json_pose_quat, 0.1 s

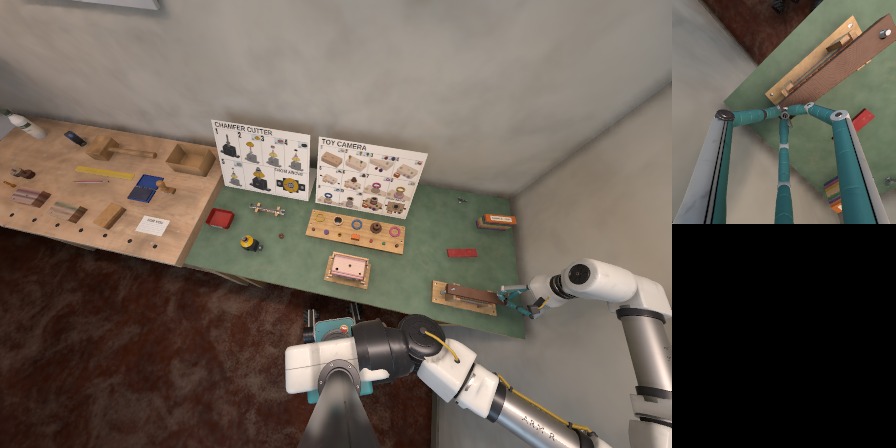R 117 -593 990, -5 1 -100, 100 -1 -5, 11, tips 0 -11 198, 12 6 199, -10 6 199. Base. Head -8 66. Camera 115 -19 1781, 41 -5 -91, -13 -99 -1
{"arm": {"position": [0.117, -0.593, 0.990], "rotation": [0.018, -0.711, -0.703, 0.014], "gripper": 0.011, "thumb": [0.000, -0.011, 0.198], "index": [0.012, 0.006, 0.199], "middle": [-0.010, 0.006, 0.199]}, "base": [0.000, 0.000, 0.000], "head": [-0.134, 1.145]}

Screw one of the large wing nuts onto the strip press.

{"arm": {"position": [0.120, -0.593, 0.995], "rotation": [0.015, -0.716, -0.698, 0.011], "gripper": 0.013, "thumb": [0.000, -0.012, 0.198], "index": [0.013, 0.007, 0.199], "middle": [-0.012, 0.007, 0.199]}}
